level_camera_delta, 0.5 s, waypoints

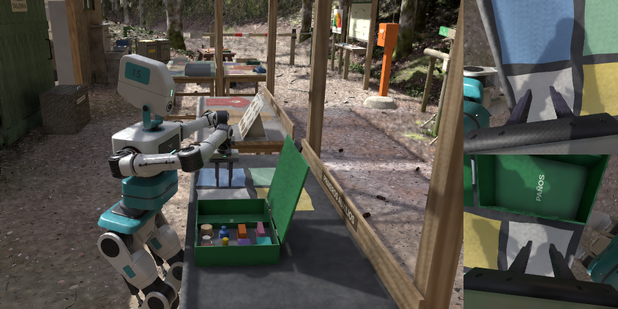R -33 771 1812, -1 99 10, -100 0 -7, 45. L -46 770 2019, 0 99 -10, 100 0 7, 47. Base. Camera 903, 0 33 94, 100 -1 0

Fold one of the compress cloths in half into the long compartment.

R500615502498499500500 L499618501498499500500 B500500500
